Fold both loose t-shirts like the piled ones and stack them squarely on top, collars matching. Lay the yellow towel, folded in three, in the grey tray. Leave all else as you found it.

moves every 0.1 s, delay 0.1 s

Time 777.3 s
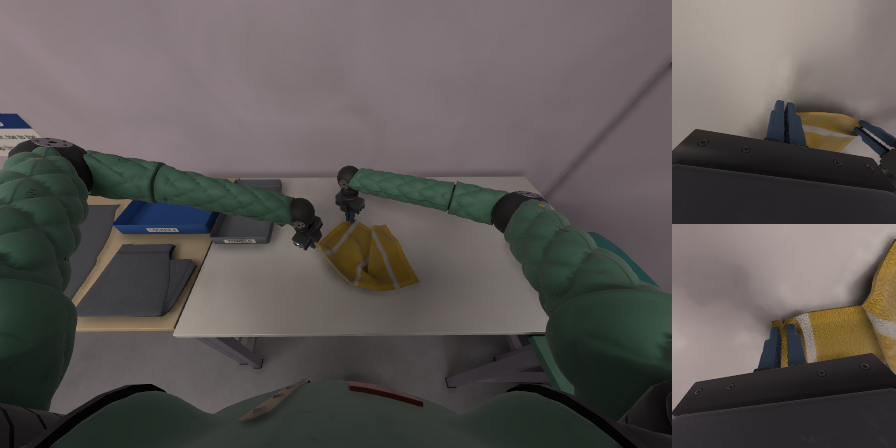C550 R515684407506600495579492439004e615605340 L479675369511598517550480585003e359569341 E500549

R503502497
R503501497
R503502497
hold
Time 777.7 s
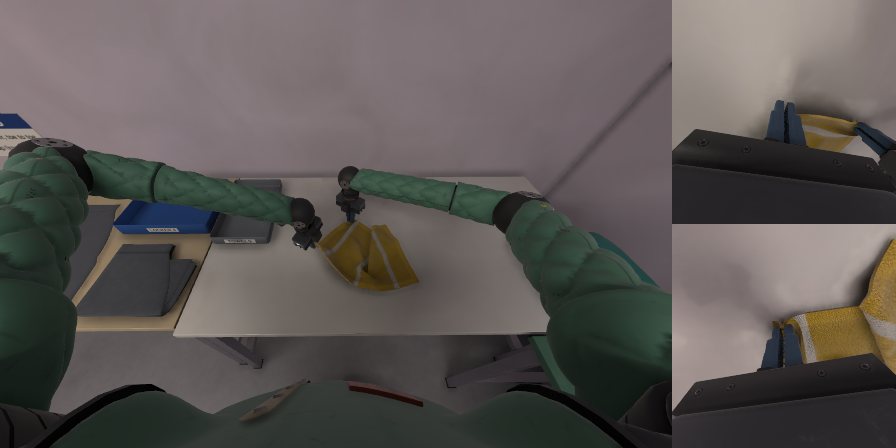C550 R516684407506600495579492439004e616605339 L479675369511598517550480585003e359569341 E500549

hold
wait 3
R502497498
R502492497499500499500
R501488497
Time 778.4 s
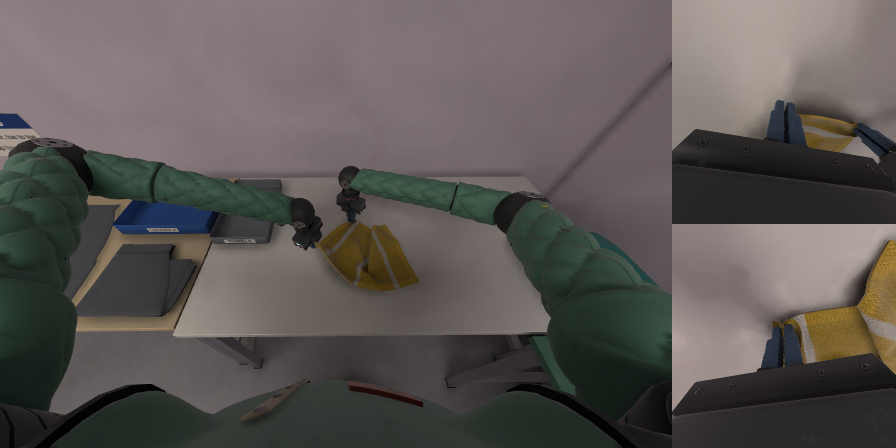C550 R517682406507600494579491439004e616605339 L479675369511598517550480585003e359569341 E500549

R500485498
R500485498
R500486498
R500487498
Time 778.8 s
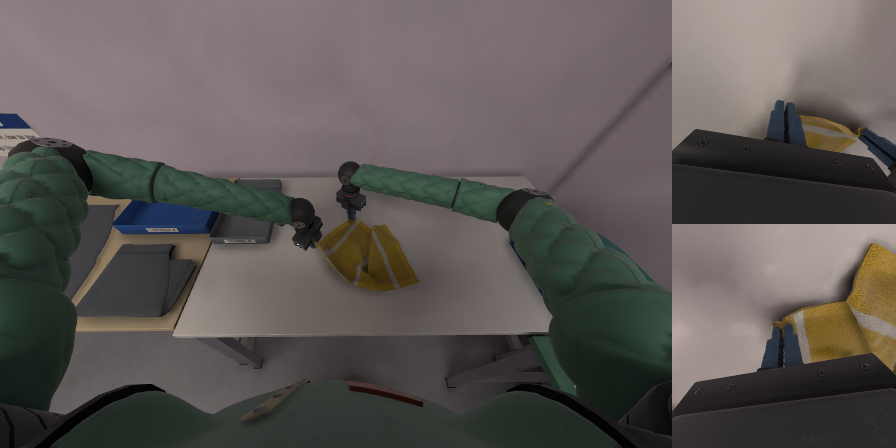C550 R516678406507600494579491439004e617603340 L479675369511598517550480585003e359569341 E500549

R501487499
R501491499
hold
hold
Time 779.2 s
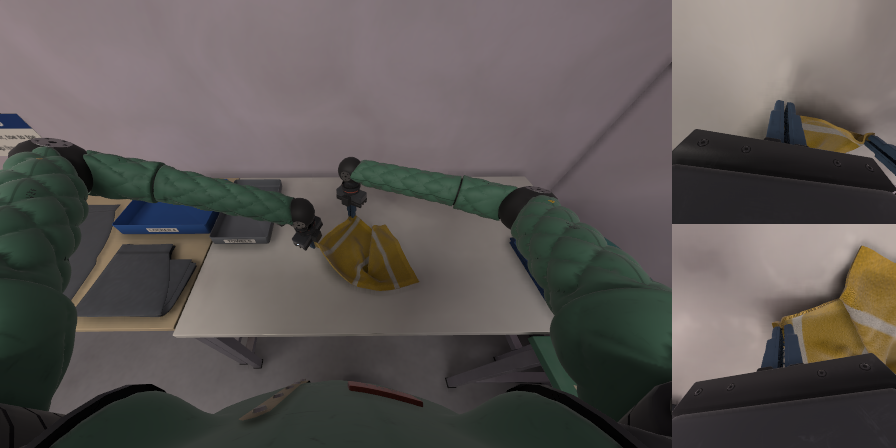C550 R516675406507600494579491439004e618602340 L479675369511598517550480585003e359569341 E500549

hold
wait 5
R503486502501498500500 L505486500502504501500e507490506
R507473506502496500500 L509473500503508502500
R509465509503495501500e504482505 L512465500503510503500
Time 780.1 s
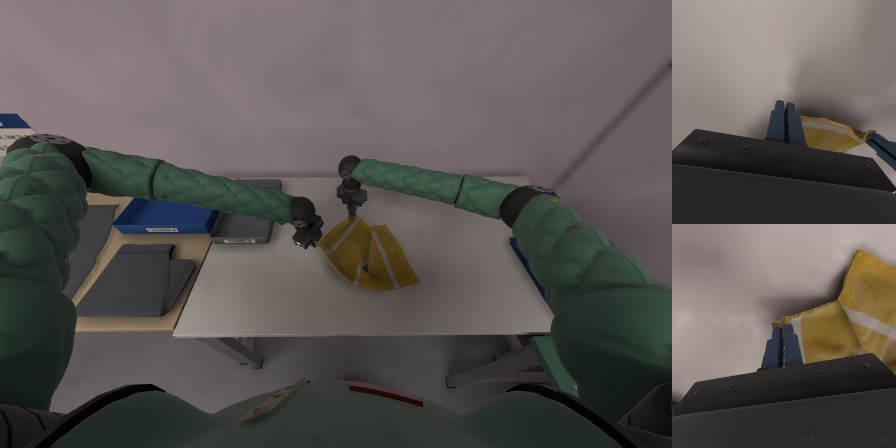C550 R518670407507600496581492442004e619599340 L480670369510598518554479581003e361565342 E500549

R509466508503495501500 L512466499502510503500
R508465509503495501500 L512465500503510503500
R508467508502495501500 L511467500503510503500e512478509
R508466509502495501500 L512465500503510503500
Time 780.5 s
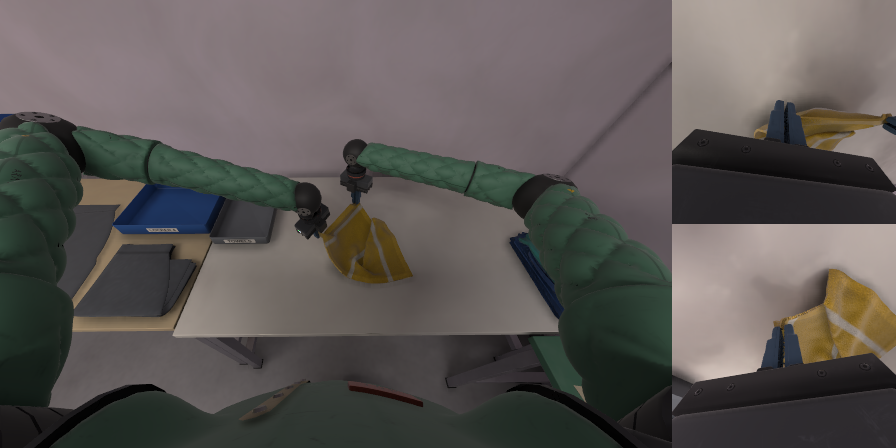C550 R521654411506600500585495448004e623592341 L485655370509597521568478570003e364556345 E500549

R508467509503495500500 L512466500502510503500
R506468508503495500500 L512467500502509504500
R504468508503495500500e499485505 L513468501502508504500e516479509
R504468509502495501500e498484505 L514469501503508504500e518479508
